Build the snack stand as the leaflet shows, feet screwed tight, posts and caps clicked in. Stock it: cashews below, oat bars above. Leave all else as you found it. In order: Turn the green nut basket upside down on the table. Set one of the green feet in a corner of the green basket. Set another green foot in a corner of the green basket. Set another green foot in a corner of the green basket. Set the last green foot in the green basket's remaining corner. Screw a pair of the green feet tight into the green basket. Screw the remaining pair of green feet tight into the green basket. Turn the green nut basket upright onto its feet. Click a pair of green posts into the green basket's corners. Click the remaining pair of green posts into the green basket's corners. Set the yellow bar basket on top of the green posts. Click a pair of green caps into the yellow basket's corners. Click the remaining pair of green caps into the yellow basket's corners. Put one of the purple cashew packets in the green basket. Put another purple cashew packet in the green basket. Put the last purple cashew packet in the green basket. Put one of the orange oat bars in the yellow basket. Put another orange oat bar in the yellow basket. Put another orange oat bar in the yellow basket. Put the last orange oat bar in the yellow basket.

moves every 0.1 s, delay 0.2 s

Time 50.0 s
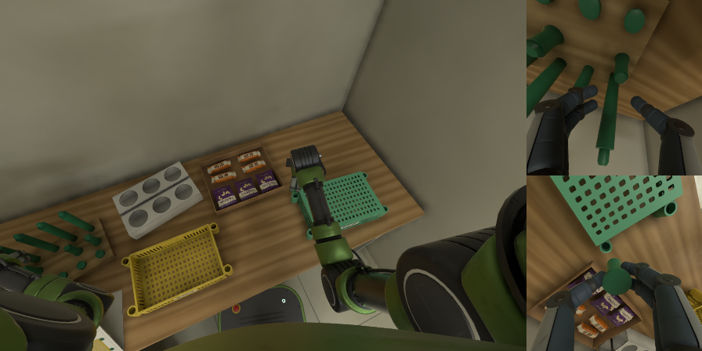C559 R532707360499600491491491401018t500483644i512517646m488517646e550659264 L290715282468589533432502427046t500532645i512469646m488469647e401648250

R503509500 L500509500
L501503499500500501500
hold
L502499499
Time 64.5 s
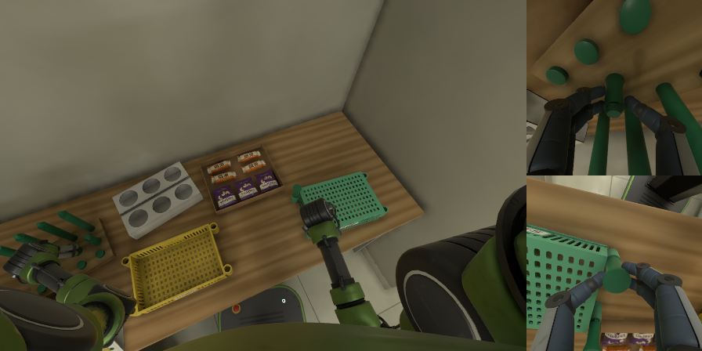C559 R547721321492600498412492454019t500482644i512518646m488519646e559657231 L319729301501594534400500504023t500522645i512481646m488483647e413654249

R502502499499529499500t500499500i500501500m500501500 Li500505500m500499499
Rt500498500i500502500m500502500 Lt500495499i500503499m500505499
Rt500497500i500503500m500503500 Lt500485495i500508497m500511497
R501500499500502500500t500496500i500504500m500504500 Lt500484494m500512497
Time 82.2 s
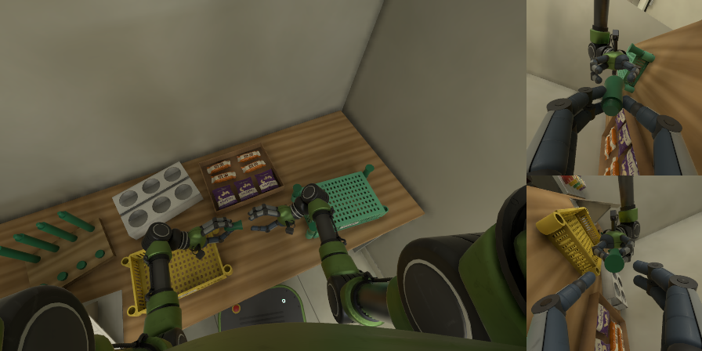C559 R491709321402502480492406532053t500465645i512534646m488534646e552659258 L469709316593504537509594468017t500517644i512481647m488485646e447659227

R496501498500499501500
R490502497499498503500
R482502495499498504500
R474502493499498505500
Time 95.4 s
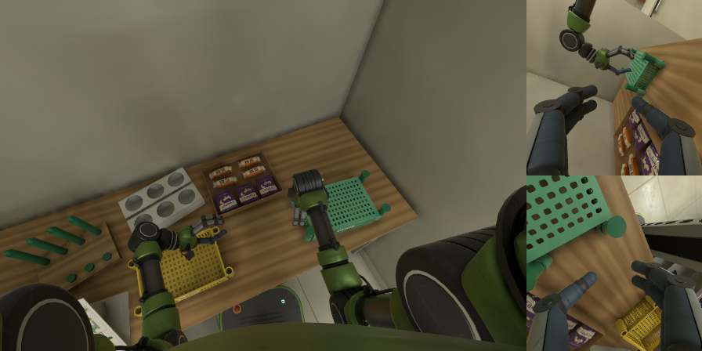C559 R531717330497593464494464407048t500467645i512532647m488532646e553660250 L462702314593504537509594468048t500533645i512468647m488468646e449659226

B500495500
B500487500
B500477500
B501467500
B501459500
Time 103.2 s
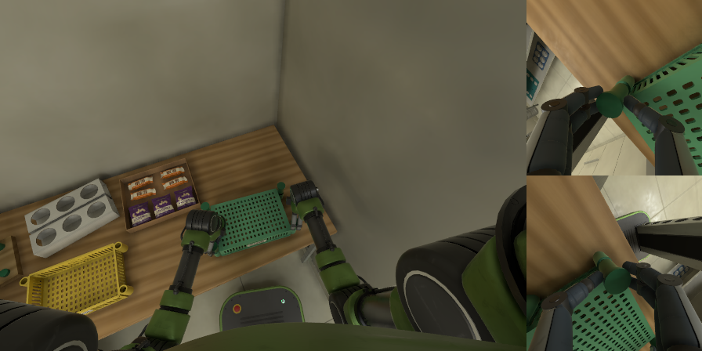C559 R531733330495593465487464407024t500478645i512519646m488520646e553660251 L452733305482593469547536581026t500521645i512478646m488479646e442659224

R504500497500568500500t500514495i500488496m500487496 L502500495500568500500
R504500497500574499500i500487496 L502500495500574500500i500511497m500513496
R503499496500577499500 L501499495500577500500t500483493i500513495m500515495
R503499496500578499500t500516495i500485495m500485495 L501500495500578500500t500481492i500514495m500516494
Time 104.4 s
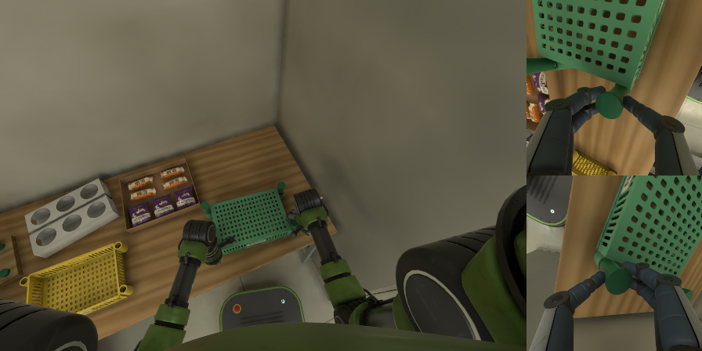C559 R531733328480593529446464576021t500481644i512518646m488519646e555659243 L452733304493593536521536409022t500519644i512480646m488480646e441658217

R496500498500578501500 L495500499500577501500t500481492i500516494
R496500499500578501500 L496499500500577501500
R495500501500578501500 L496499501500578501500
R495499501500578501500 L497499502500578501500
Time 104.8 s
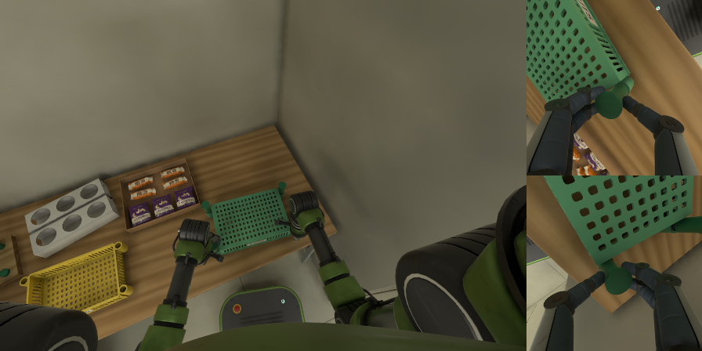C559 R531733328510593535522464591021t500481644i512518646m488519646e555659244 L451734304522593529445536425021t500518644i512480646m488480646e442658217

R496500502500578501500 L497499503500578501500
R496500502501578501500 L498499503501578501500
R497500503501578501500 L499499503501578500500
R498500504502578501500 L500499503501578500500
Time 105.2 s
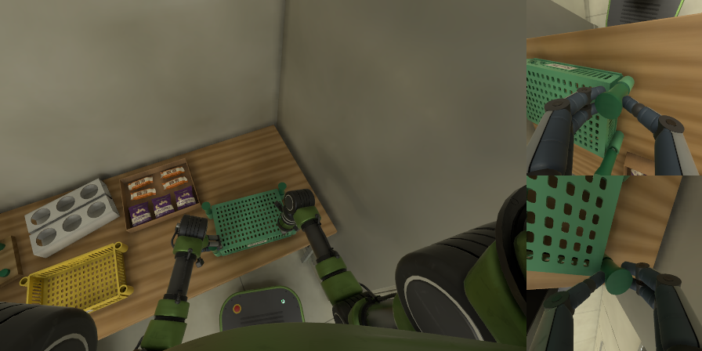C559 R531733329533593515583464543021t500481644i512518646m488519646e554660247 L451734305536593502407536492021t500518644i512480646m488480646e443658220

R499500504502578501500 L502499503501578500500
R500500505502578500500 L502499503501578500500
R500500505501573500500t500510497i500491497m500491497 L503500503501573500500t500491497i500508497m500509497
R501500504501563500500t500499500i500499500m500499500 L503500503501563499500t500499500i500500501m500500501
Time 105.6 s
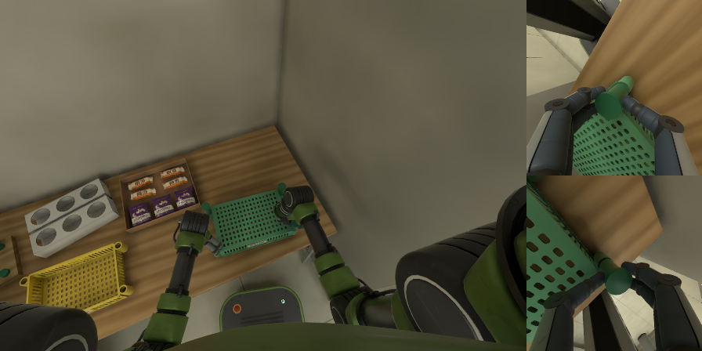C559 R530734329533593486586464465021t500481644i512518646m488519646e553660250 L451734305525593474434536565021t500518644i512480646m488480646e442659223

R500500503501547500500t500499500i500501500m500501500 L502500502501547499500t500501500i500498500m500499500
R500500501501528500500t500498500i500503500m500503500 L502499501501528499500t500502500i500498500m500498500
Rt500497500i500504500m500503500 Lt500503500i500497499m500497499
Rt500492500i500510499m500508499 Lt500509500i500492499m500492499
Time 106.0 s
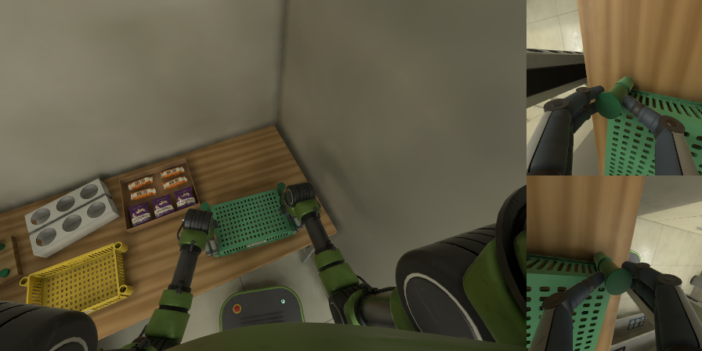C559 R530734330520593470552464423026t500478644i512520647m488522647e553660251 L451734305506593465481536591026t500520644i512477647m488478647e442659225

Rt500490501i500511500m500509500 Lt500511501i500491500m500491500
Rt500494501i500508500m500507500 Lt500508501i500494500m500494500
Rt500497501
R500499499500498500500 L500500499500498500500
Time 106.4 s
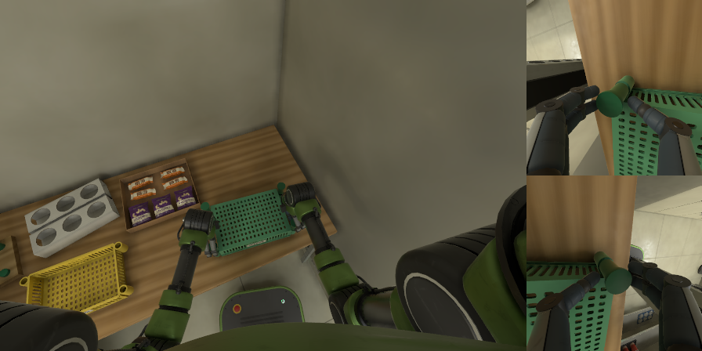C559 R530734330518593470549465420044t500469645i512530646m488530647e553660251 L451734306505593465485536592044t500530645i512469646m488470646e442659225

R500499499500486500500 L499500499500486500500t500501500
R499499498500471500500 L498500498500470500500
R498499497500452500500 L497499497500451500500
R498499496500437500500 L497499496500436500500
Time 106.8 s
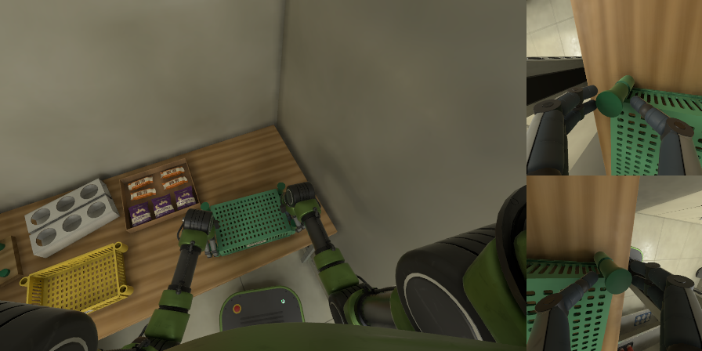C559 R530734330522593472558464427046t500468646i512531646m488531647e553660251 L451734306510593466473536589046t500532645i512469646m488469646e442659224

R498499495500428500500 L497499496500428500500
R498500495500424500500 L497499496500424500500
R499500495500423501500 L498499497500423501500
R500499496500423501500 L499499496500422501500
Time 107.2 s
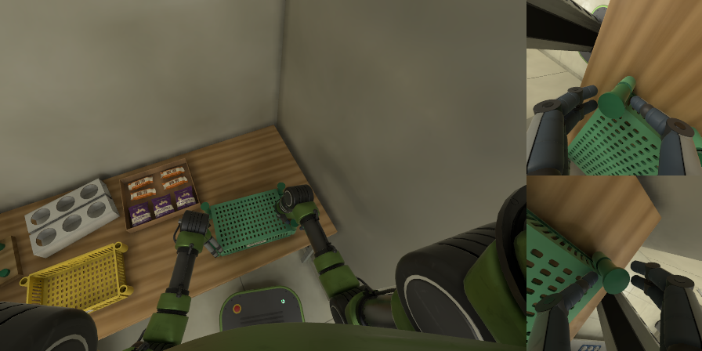C559 R530733329536593494592463485046t500468646i512531646m488531647e554660249 L451734305531593481420537548046t500532645i512469646m488469646e443659222

R501499496500422501500 L500500496500422501500
R501499496500422501500 L500500496500422501500
R502499496499422501500 L501499496500423501500
R502499496499423500500 L501499496500423500500
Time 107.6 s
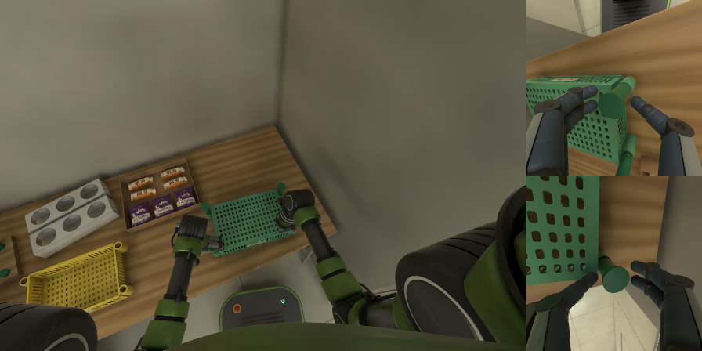C559 R531733329528593523572464560046t500468646i512531646m488531647e555659246 L451734304535593511412536471046t500532645i512469646m488469646e442658219

R503500497499423500500 L502499496500423500500
R504500498499423500500 L502500496499422500500
R504499499499423500500 L503500497499422500500
R504499499500422500500 L504499498499422500500
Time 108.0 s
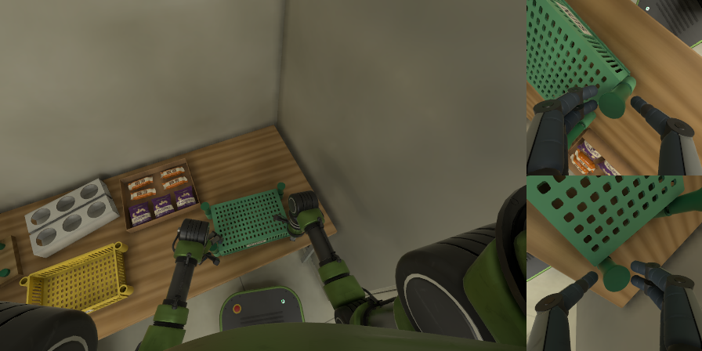C559 R531733329501593536502464593046t500468646i512531646m488531647e555659244 L451733304514593534464537414046t500532645i512469646m488469646e441658217

R503499500500422500500 L504499499499423500500
R503499501500422499500 L504499499499423499500
R503499502500422499500 L503500500500422499500
R502499502500422499500 L503500501500422499500
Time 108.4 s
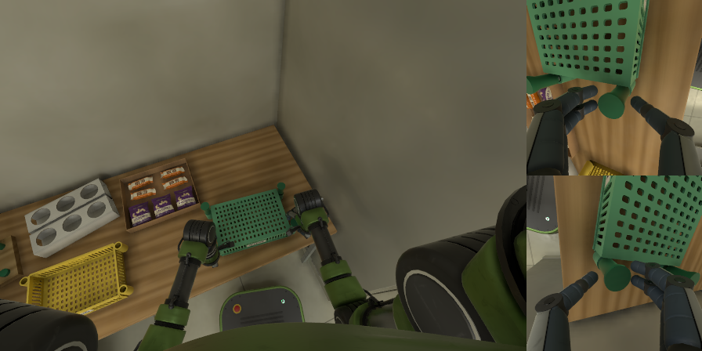C559 R531733329473593524431463562046t500468646i512531646m488531647e555659244 L452733304484593533541536416046t500532645i512469646m488469646e440658218

R501500502500422499500 L502499502500422499500
R501500502500423499500 L502499502500422499500
R500499503500423499500 L501499502500422499500
R499499502501423499500 L501499502500422499500
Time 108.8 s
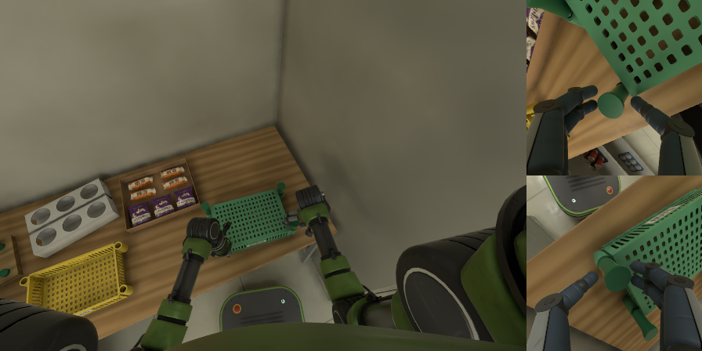C559 R531733329464593495408463488046t500468646i512531646m488531647e554659247 L452733305465593509590536477046t500532645i512469646m488469646e440658220

R498499502501422499500 L500499503500423499500
R498499502501424500500 L499499502500424499500
R498499502501432500500 L499499502501432500500
R498499501501444500500 L499499502501444500500
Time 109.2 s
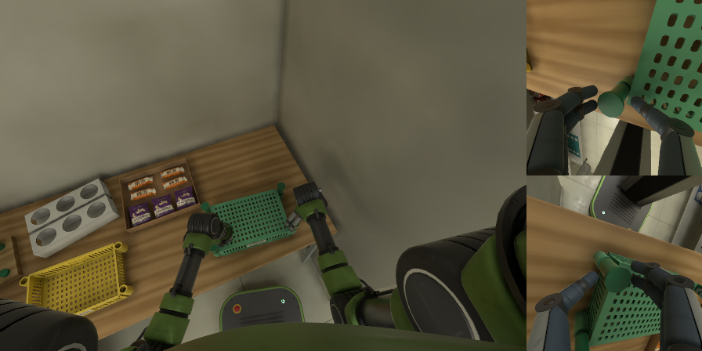C559 R531733330480593470448464423046t500468646i512531646m488531647e553660250 L452733305470593479577536553046t500532645i512469646m488469646e441659223

R499499500501463500500 L500499501501463500500
R500499500501480500500
hold
hold
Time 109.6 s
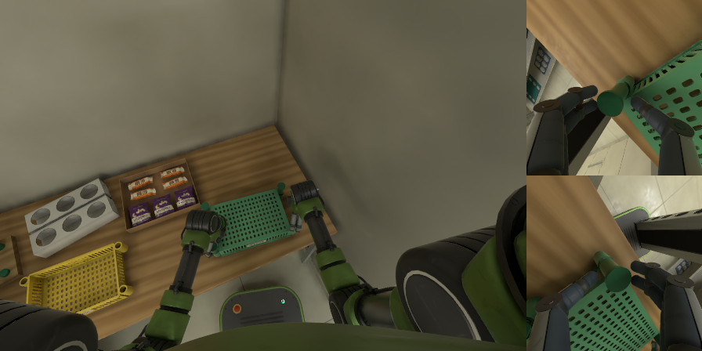C559 R531733330497593464492464407046t500468646i512531646m488531647e553660251 L452733306484593468542536584046t500532645i512469646m488469646e442659224

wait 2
R500500499t500505500i500495500m500495500 L500500499t500496500i500504500m500504500
L500500499499500500500
Rt500505500m500495500 Lt500496500m500504500
Rt500505500i500495500m500495500 Lt500496500i500504500m500504500
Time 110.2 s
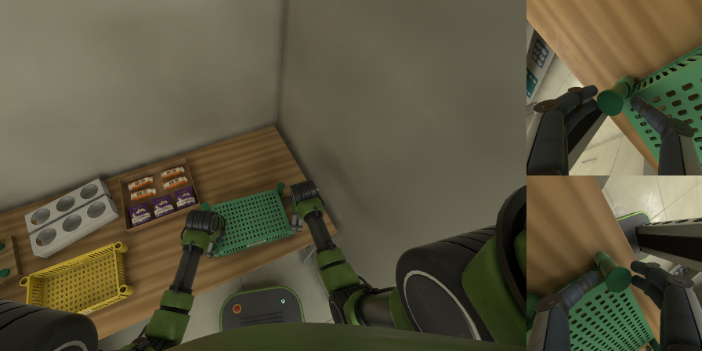C559 R531733330497594465494465407041t500471646i512529646m488529647e553660251 L452733306484593468540536584043t500530645i512470646m488471646e442659224

Rt500505500m500495500 Lt500496500i500504500m500504500
Rt500505500i500496500m500495500 Lt500496500m500504500
Rt500505500i500496500m500501500 Lt500496500i500504500m500504500
R500500500t500501500i500496500 Lt500496500m500504500
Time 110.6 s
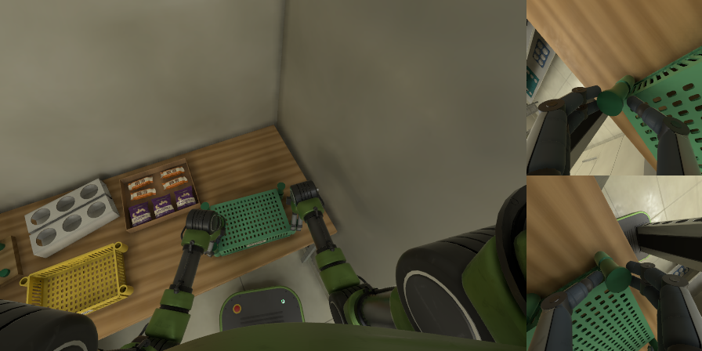C559 R531733330497594465494465407030t500477646i512524646m488523647e553660251 L452733305484593467540536584033t500525645i512475646m488475646e442659225

R500500500499499500500t500501499i500499500m500498499 Lt500496500i500504500m500504500
R500500499499502500500t500510497i500494498m500491498 L500500500500502500500t500500501i500500501m500501500
R501499499500514500500t500518493i500487496m500484496 L501500499500514500500t500492497i500506498m500506498
R502499499500530500500t500520492i500485495m500484495 L501500498500530500500t500483493i500513496m500513496
